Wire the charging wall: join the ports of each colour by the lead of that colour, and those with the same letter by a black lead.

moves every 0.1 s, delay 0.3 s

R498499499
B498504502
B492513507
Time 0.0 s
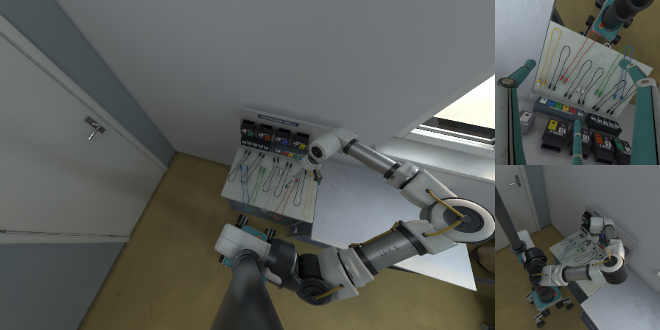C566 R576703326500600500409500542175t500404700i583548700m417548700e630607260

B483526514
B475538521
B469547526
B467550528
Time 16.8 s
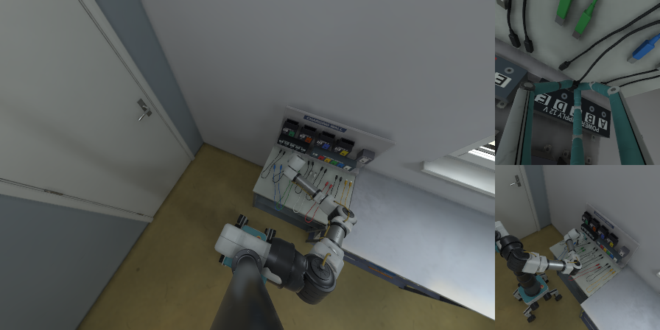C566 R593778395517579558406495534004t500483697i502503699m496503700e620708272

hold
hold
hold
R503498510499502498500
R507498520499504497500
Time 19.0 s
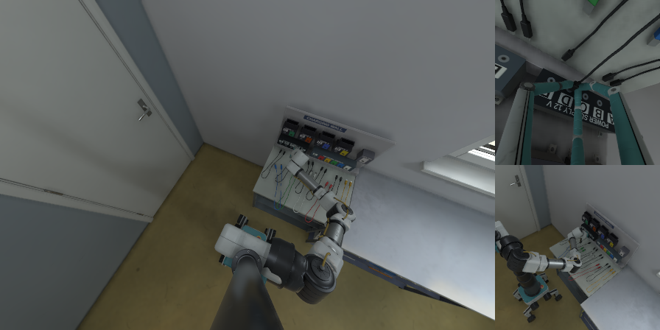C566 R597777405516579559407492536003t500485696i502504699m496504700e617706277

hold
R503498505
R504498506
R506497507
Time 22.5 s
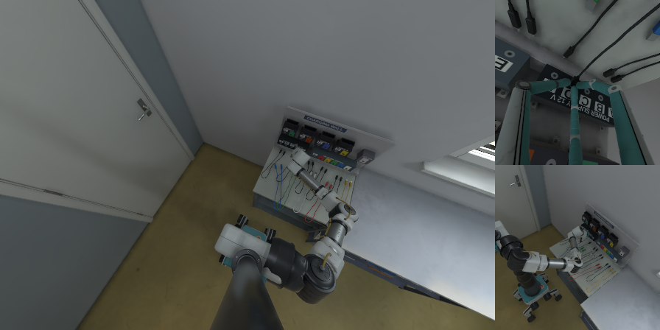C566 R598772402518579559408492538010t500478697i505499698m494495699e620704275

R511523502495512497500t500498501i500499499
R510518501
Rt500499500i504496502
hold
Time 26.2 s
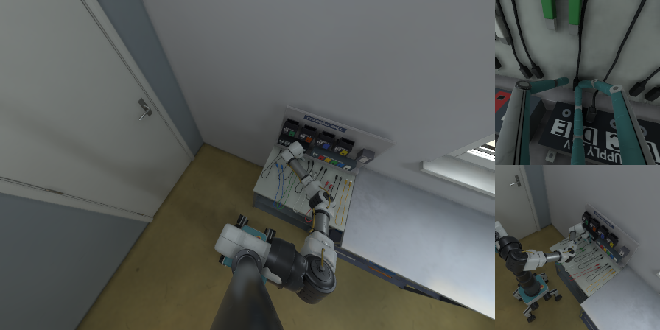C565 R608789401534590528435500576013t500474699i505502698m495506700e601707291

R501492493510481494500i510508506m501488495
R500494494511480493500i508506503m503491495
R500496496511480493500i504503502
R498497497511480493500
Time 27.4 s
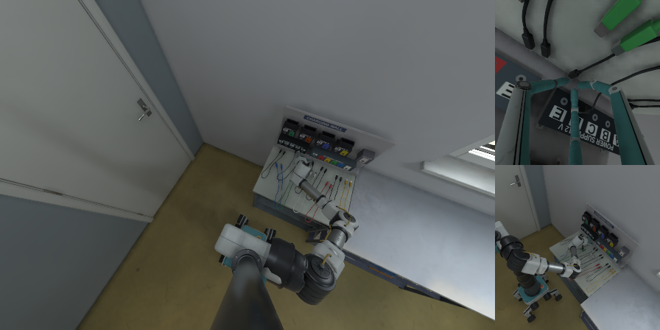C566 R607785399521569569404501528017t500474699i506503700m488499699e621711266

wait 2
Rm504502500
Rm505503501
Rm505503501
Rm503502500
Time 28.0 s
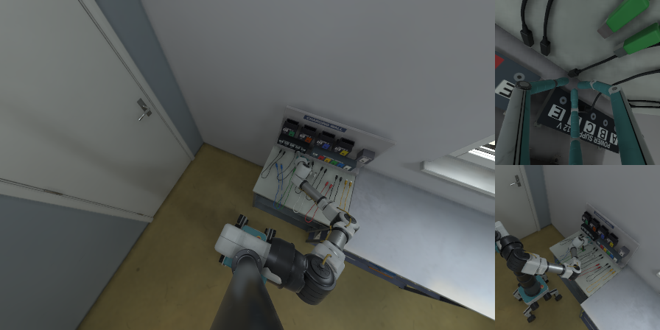C566 R607785400520568570404501526016t500474699i506503700m489500699e621711266

hold
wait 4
R499498500497506501500
R500498501493512503500
R500497503490517505500
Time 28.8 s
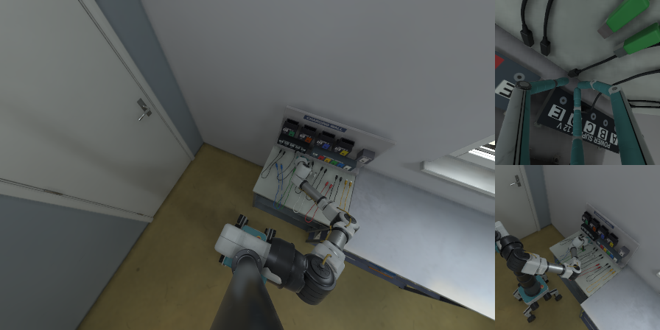C566 R607785400520568570404501526014t500474699i506503700m494503700e621711266

R501499503489519506500
R501501503489519505500e481493529
R500505502490517505500
R500510501493512503500
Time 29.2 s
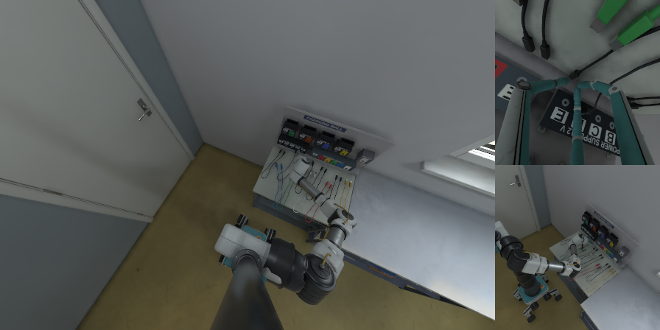C566 R608786400526574562408500539014t500474699i506503700m494503700e618710270

R499514500
R500511499
hold
hold
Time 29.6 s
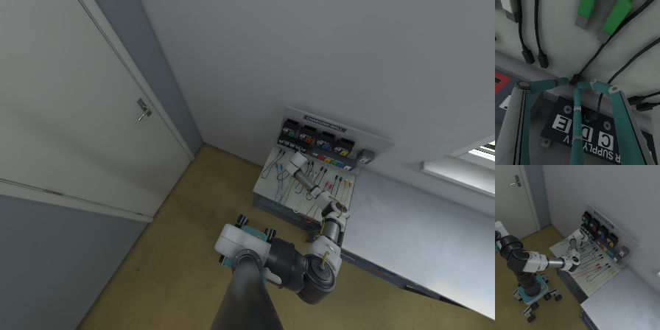C566 R609789399532582548417500555014t500474699i506503700m494503700e612709279

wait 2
Rt500502500i498499500m503499500
Rt500504500i497498500m504498500
Rt500504500
Rt500504500
Rt500504500
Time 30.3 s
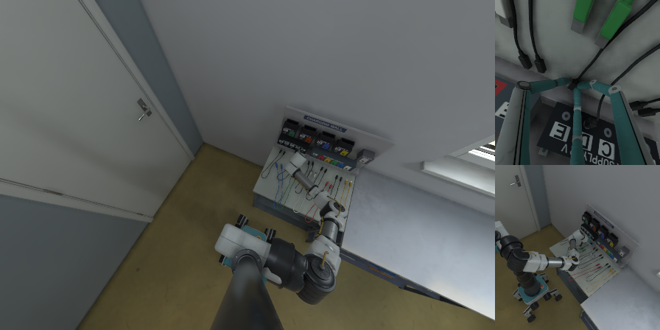C566 R609791399532582548417500556011t500476699i504503700m494503700e611710279

R499498500t500507498i489494495m512494494
R499492500t500525490i468481481m534481480
R499485500t500534485i457475471m544475470
R498480500i458476472
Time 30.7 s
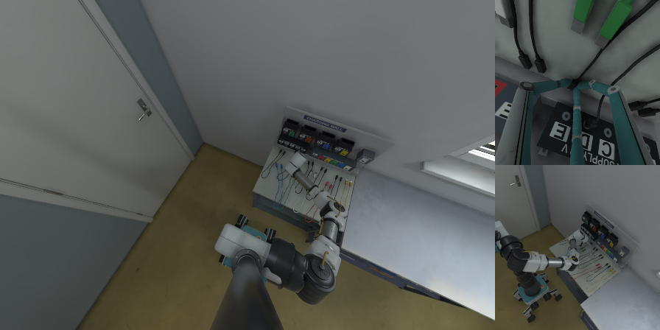C566 R609791399532582548417500556008t500479699i504502700m495502700e611710279

R499481499t500530488m543476472
R498487499
hold
hold
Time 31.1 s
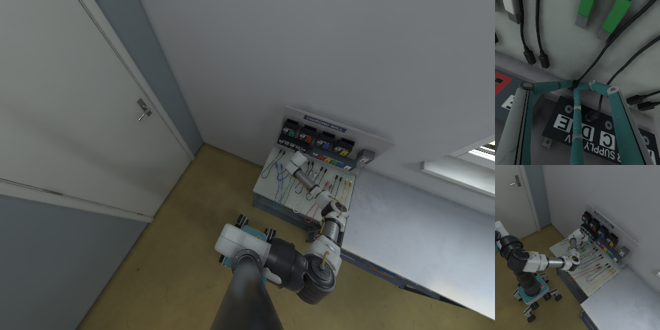C566 R609786399532582548417500556004t500483697i503502699m496502699e612708279

hold
R496490494500499500500
R494480487500498500500
R497465481501496500500
R502456478501493501500e533482478
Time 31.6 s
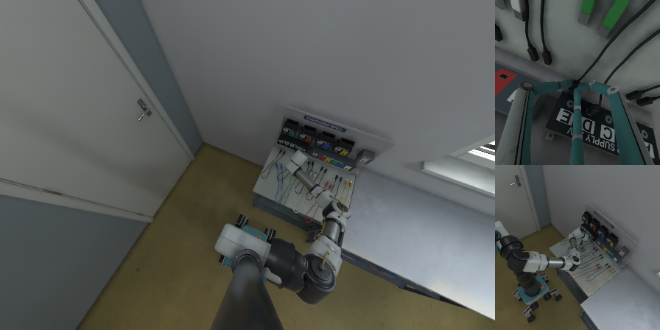C566 R609785399532582548417500556004t500483697i503502699m496502699e613708279

R509448478502491501500e538476474
R514445479502490501500t500534485i454473466m548473466e539472472
R516444479502490502500i454473467m547473467
R517444480501490502500t500530488i459475472m543476472
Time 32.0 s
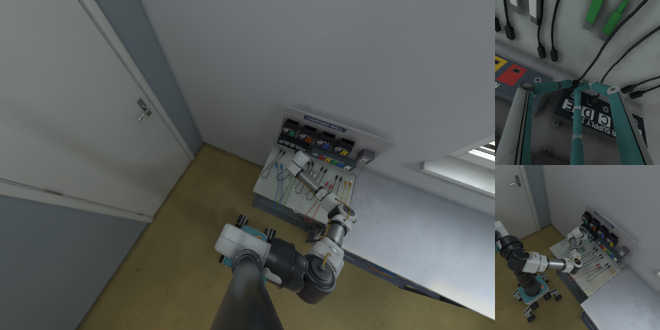C566 R608775394530581550415499552004t500483697i503502699m496502699e620705274

R516446481501490501500t500529488
R515450483501491501500
R511460486501492501500
R508470490501494501500
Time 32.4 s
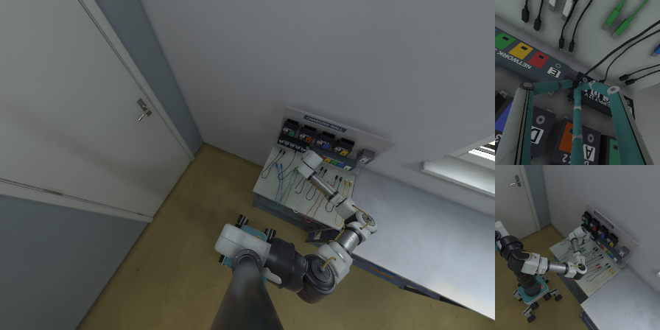C566 R613757388522581555409496542004t500483697i503502699m496502699e633696264

R504483494
hold
hold
hold
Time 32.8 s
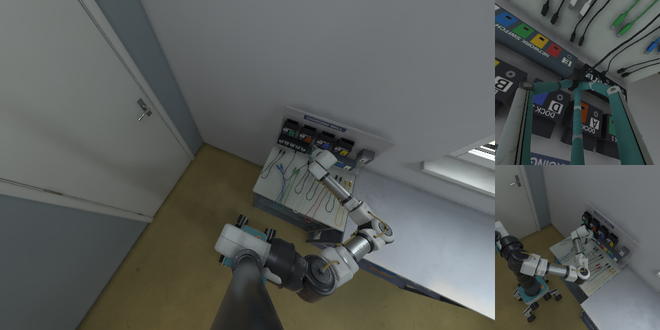C566 R617742383516580558406495533004t500483697i503502699m496502699e639688257

hold
hold
hold
R502498511499503498500
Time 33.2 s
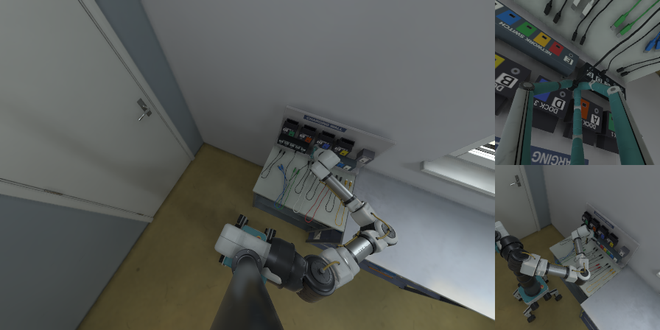C566 R618740383515580558405495532004t500483697i503502699m496502699e640687256

R506498522497505498500
R507498527498506499500
R507498523499504501500
R507497516501503503500
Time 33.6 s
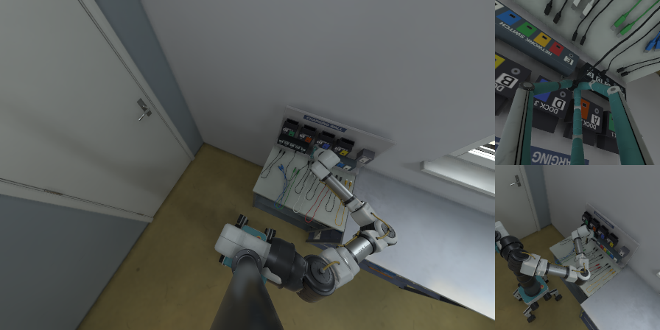C566 R618741383516580558405495532004t500483697i503502699m496502699e640687257

R507497511502501504500
R504498507
hold
R500498502501500500500t500534485i453473466m547472466
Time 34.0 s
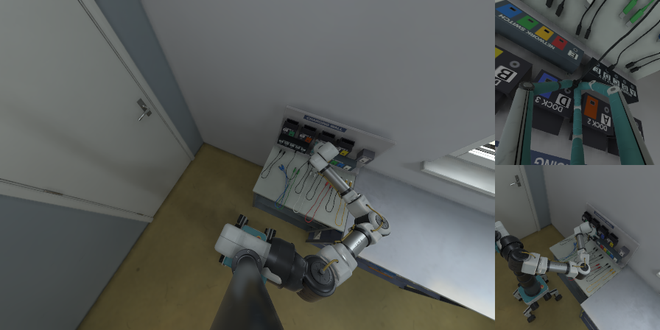C566 R622740392518581556408494538004t500483697i503502699m496502699e636686265

Rt500539482i449470461m551470461
Rt500543479i445468455m555467455
hold
Rt500542479
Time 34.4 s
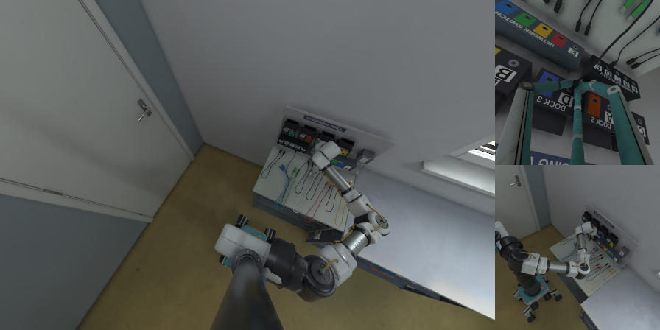C566 R622740393516581556408492538003t500483697i503502699m497502699e636687265

hold
R501498503
R502498504
R502498506t500541480
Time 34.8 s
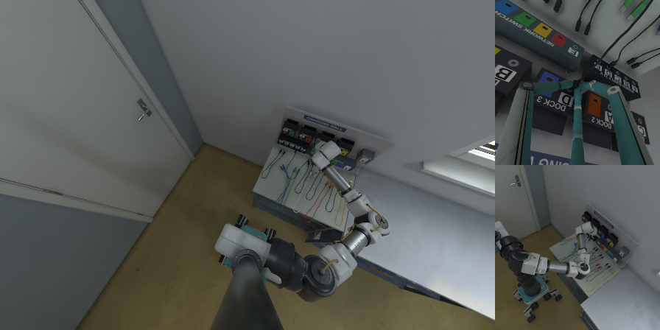C566 R622740393516581556408492538003t500484696i503503699m497503699e636687265

R503498507
hold
hold
hold
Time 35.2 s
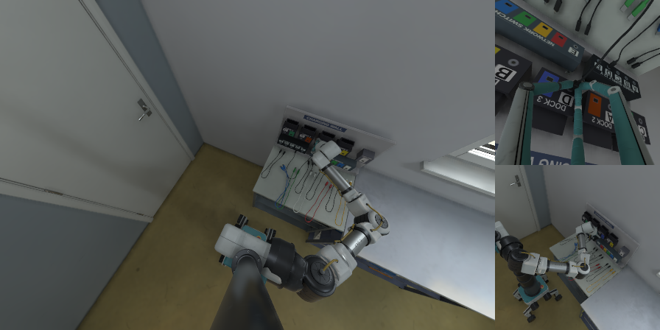C566 R623740394516581556408492538003t500485696i503503699m497503699e636687266

hold
R503499505
R503498505
R504497506
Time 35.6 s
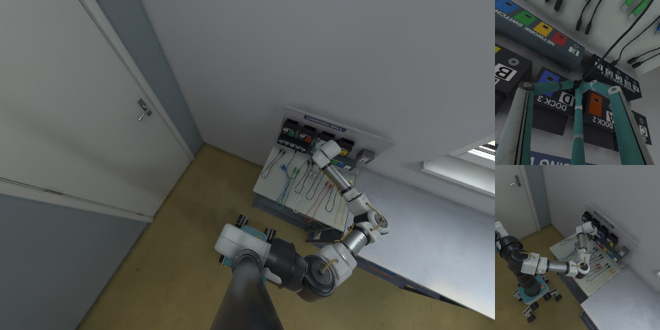C565 R623740395516581556408492538003t500486695i504504699m498504699e636687266

R504498508
R504498508i443466454
hold
R502499504
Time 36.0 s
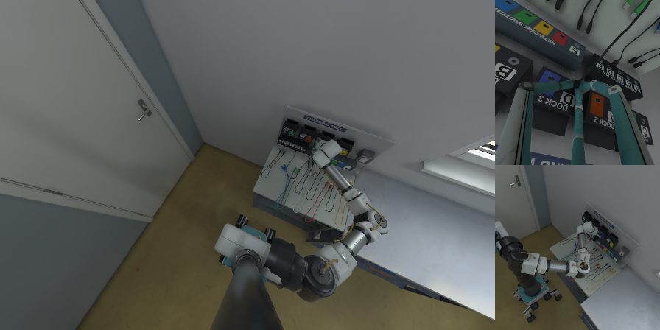C565 R624740395516581556408492538004t500486695i505504699m499504699e636686267

R500500500
R499500499
R499500499m552465455
R499500499
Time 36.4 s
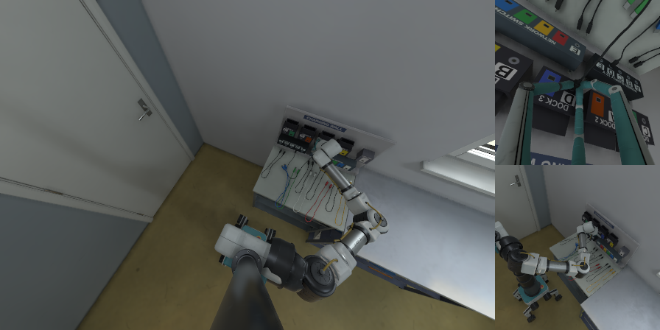C565 R624740396516581556408492538004t500486695i506504700m500505699e636686267

hold
hold
R499500500500500500500t500492501i500499500m495499501
Rt500488501
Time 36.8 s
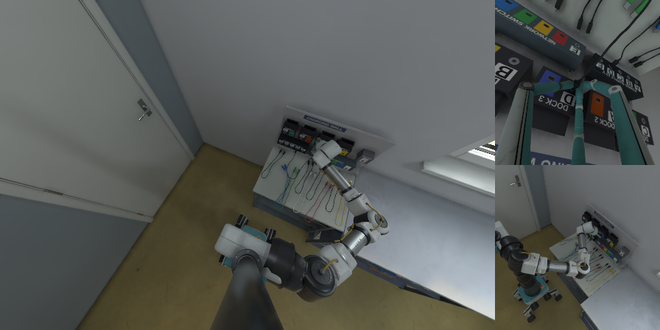C566 R624740395516581557408492538004t500486695i506504700m500505699e636687266

Rt500486500
Rt500494500m498498500
R500499498t500504500i498499499m497496499
Rt500508500i497498499m497494499
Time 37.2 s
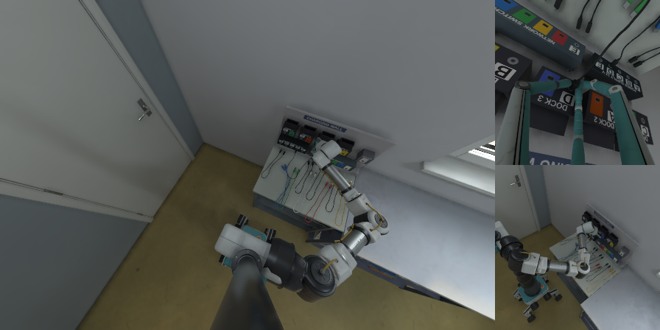C566 R623740395516581557408492538014t500474696i507504700m495505700e636687265

Rt500507500i496496498m497492498
Rm498491498
Ri497495497m500490498
Rt500502499i498496498m501490499
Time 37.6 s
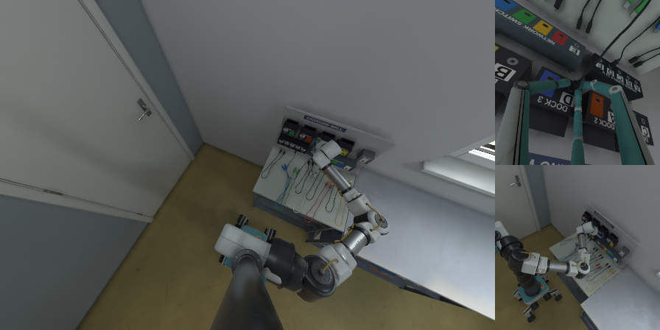C566 R623741394516581557408492538010t500480695i505504700m493504699e636687265

hold
hold
R498489494e504493497
R495480490
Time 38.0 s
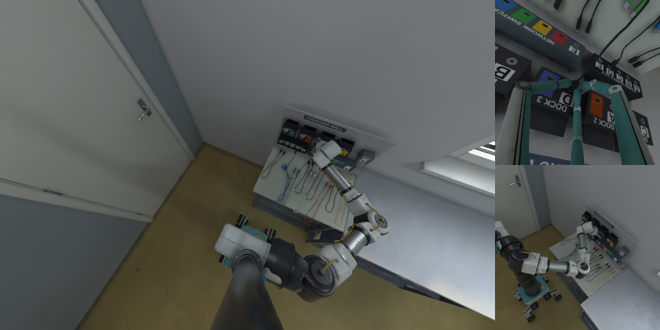C566 R623741394516581557408492538009t500480695i505502699m494503699e636687265

R491473483
R489473478
R490481482t500497502i502503502m501509501
Rt500494503m501509501
Rt500494503
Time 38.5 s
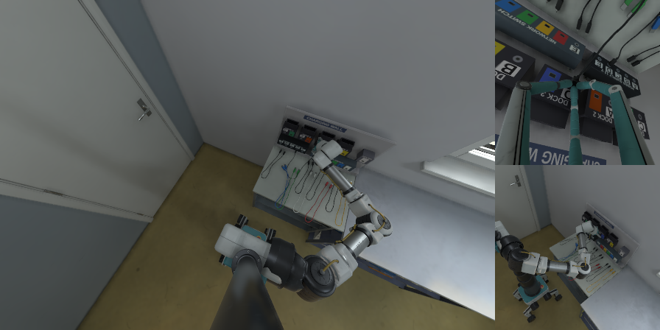C566 R622736392516581557408492538008t500482695i504500698m493495698e638684263

Rt500496502
Rt500497501
Rt500498501
R498502494500498499500t500503501i501501500m499501500
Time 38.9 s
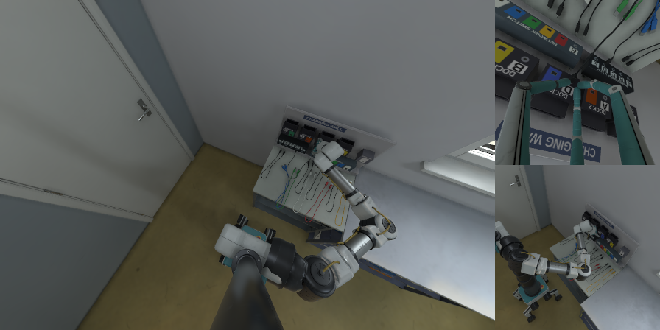C566 R620732388516581557408492538012t500476698i506503700m494503699e639683261

R498507484499496499500
R498514469499493498500t500505500m499501500
R498519455499491497500t500505500
R498525447498489496500t500505500
R498530445498488496500t500505500
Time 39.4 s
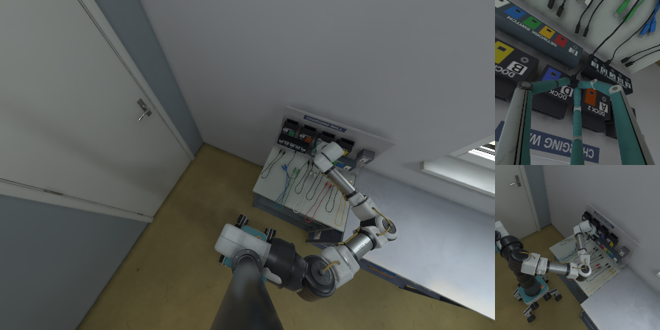C566 R620733385515581557407493535013t500477700i507504700m493504699e641684257

R500537457498489496500t500505500
R503546479498491497500t500505500
R506552504499494498500t500505500e495514499
R509554523t500505500
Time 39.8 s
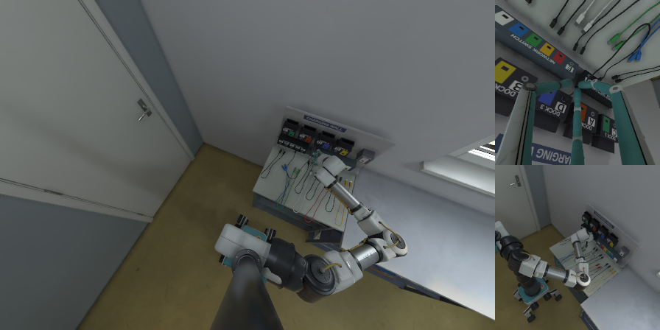C566 R619741370512581557403497525009t500483700i507504700m493504699e645684244

R509552532t500506498i492495496m508496497
R510551535t500502500i500500499m500501500
R509549535m498501501
R507547534
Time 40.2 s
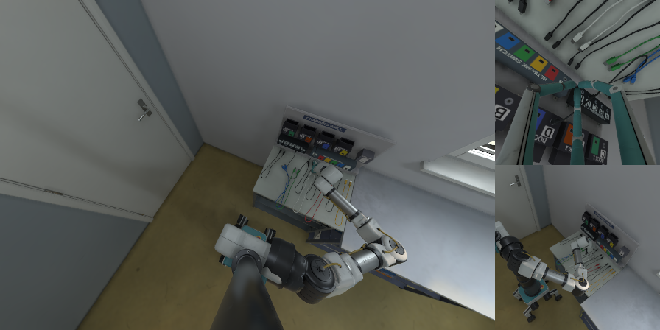C566 R621758368510582557401500517005t500490700i507504700m493504699e643689241

R502538530
R494526524
R490513516
R491504508
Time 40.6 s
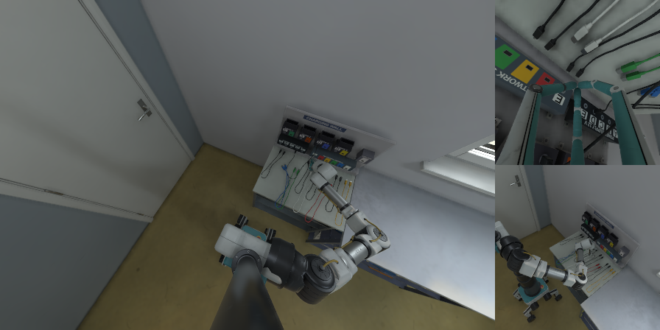C566 R625776380509582557401500517003t500492699i507504699m493504700e637697252

hold
hold
hold
hold
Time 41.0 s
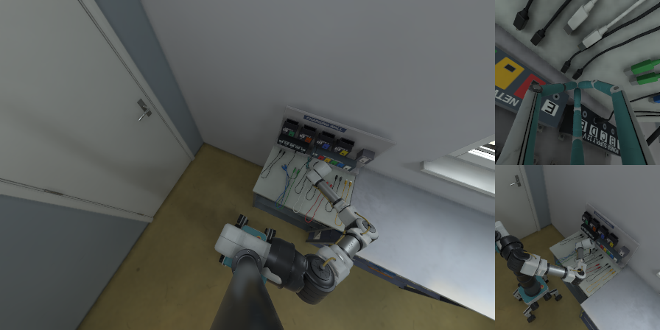C566 R623783387510582557401500517003t500492700i507504699m493504700e632701258

Rt500484500i498499501m502499500
hold
Rt500486500
hold
hold
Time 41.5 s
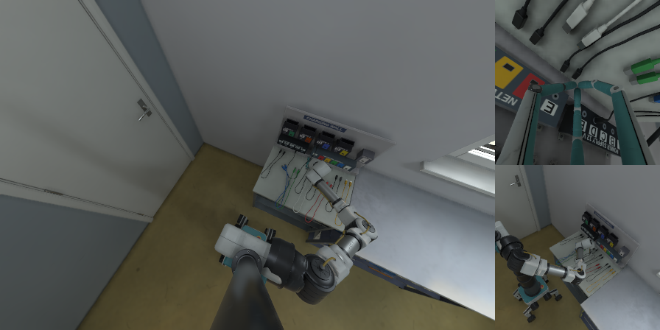C566 R623783387510582557401500517006t500487700i507504699m493504700e632701258

hold
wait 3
R499505500
R499510500500501500500
R499516500
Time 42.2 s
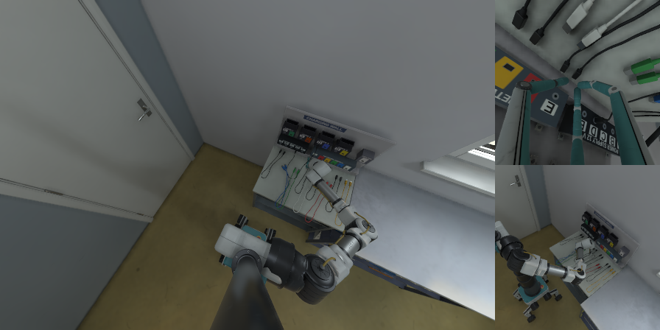C566 R623783387510582557401500517014t500473700i506503700m494503700e632701258

R499516500
R499515499500501500500
R499513499
R499508500500501499500
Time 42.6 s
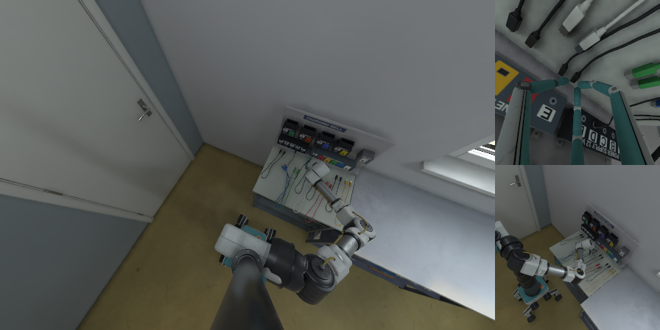C566 R623787387510582557402500518014t500473700i506503700m494503700e631703259

hold
hold
R499500499i501501500
Ri502501499
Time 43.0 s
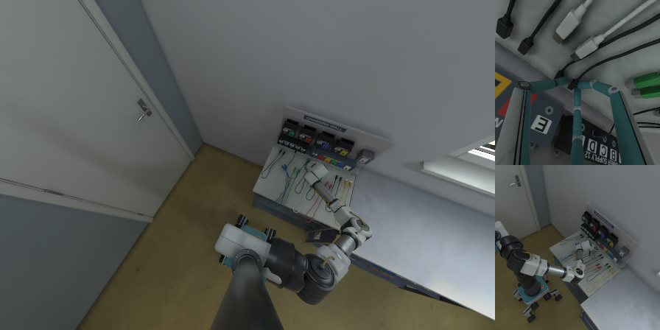C566 R623791387511582557402500518013t500473700i505503700m494503700e629705259

Ri503501499
Rt500505500i497498501m504498500
Ri498499501
Rt500505500i498498501
Rt500505500i498499500
Rt500510497i488493495m515492493
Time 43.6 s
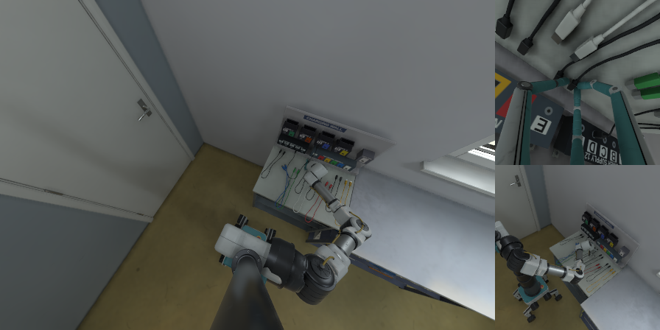C566 R623791387511582556402500519010t500477700i504502699m494502701e629706259

Rt500528489i467481480m537480478
Rt500541480i451471463m553471461
Rt500533486i459476472m545475470
Rt500531487
hold
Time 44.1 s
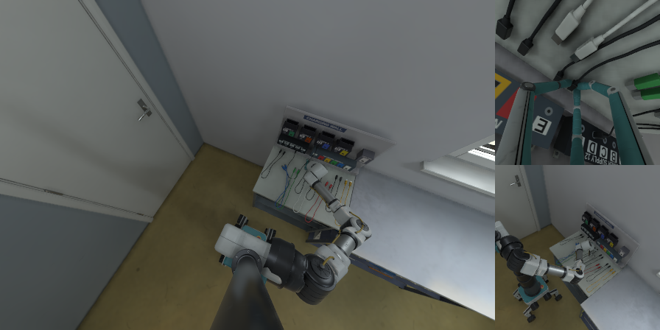C566 R623792387511582556402500519004t500482698i502502699m495502700e629706259

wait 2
R499494499
R499487500
R499481500
R498480500
R498485499
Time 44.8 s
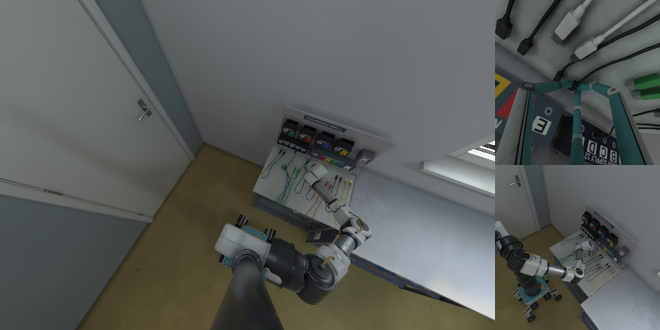C566 R623791387511582556402500519004t500483697i501503699m495502700e629705259

R498491499
hold
hold
hold
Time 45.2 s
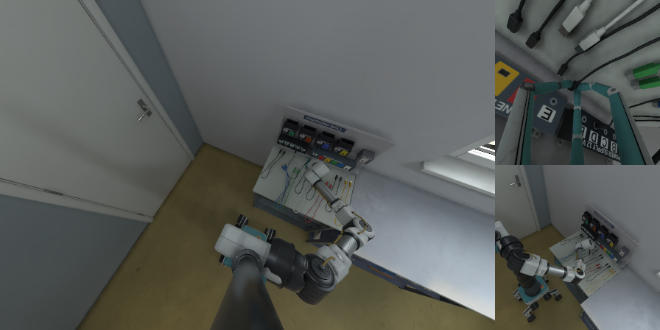C566 R623785387511582556402500519004t500483697i501503699m495502700e631703259

R494497488
R488493478501501501500
R478481471502504502500
R472469476504508502500e509499479
R471467491505510502500
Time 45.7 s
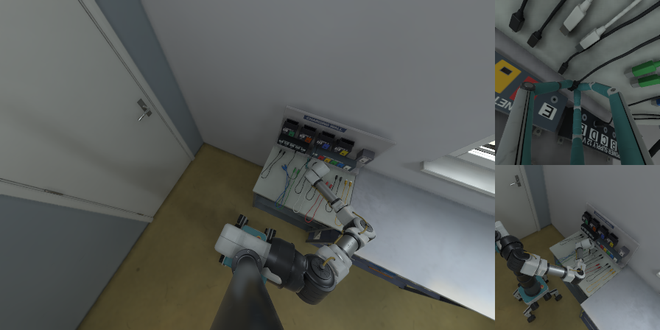C566 R623785386511582556402500519004t500483697i501503699m495502700e631703258

R474474508505510502500
R472490523503507502500
R469504529
R469509526
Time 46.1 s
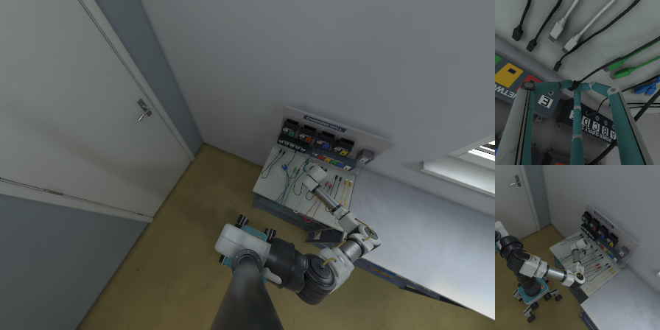C566 R615777379514580559403498526004t500483697i501503699m495502700e634703251

R473506520
R482502511
hold
hold
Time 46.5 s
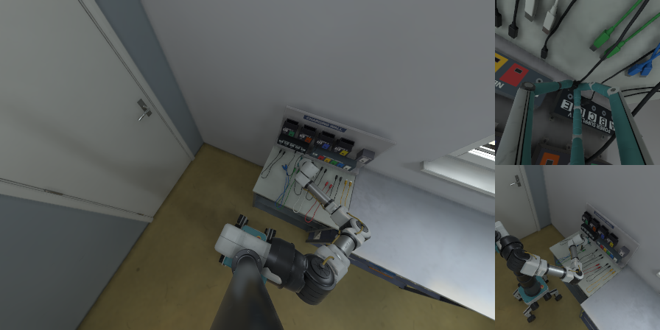C566 R605777388516579560405495532004t500483697i501503699m495502700e626708261

hold
hold
R504498510500500498500
R509498519500500496500
